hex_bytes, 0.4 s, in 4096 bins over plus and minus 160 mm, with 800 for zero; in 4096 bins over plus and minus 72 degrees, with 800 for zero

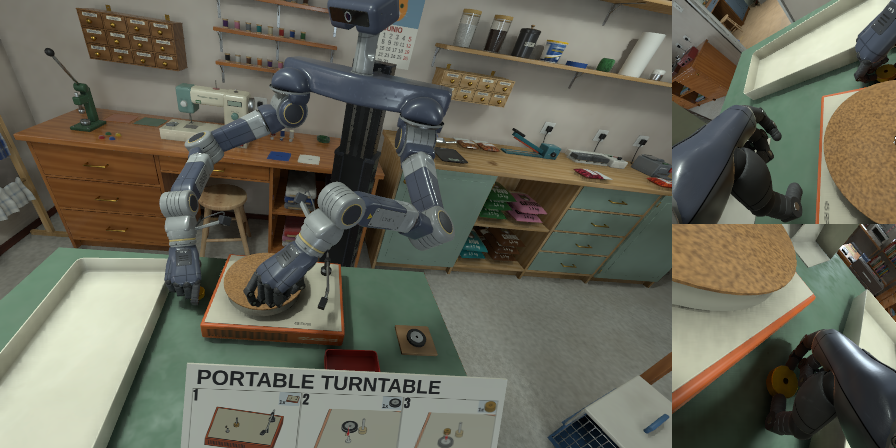R -274 634 532, 0 100 -1, 34 0 -94, 19, tips 18 23 107, 17 69 108, 6 45 63, -10 42 56, -22 41 51. L -54 481 417, 0 100 0, 84 0 54, 38, tips 15 -10 114, 15 -83 115, 6 -44 75, -10 -40 66, -22 -39 60. Base. Camera 634, 8 56 82, 99 -14 0

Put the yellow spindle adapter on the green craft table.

800800800800800800B847F878A8097EB8958108008008008037FD8117F880880C800800800800800800995800800800800800800800800800800800800800800800800800800
